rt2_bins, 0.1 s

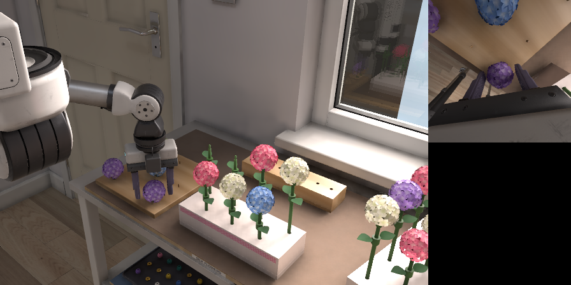R 525 176 807, 0 0 -100, 92 -40 0, 64. Base. Camera 120 -595 1408, 53 70 -48, 80 -60 0

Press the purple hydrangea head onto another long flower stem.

0 128 128 128 128 128 128 153 128 128 128
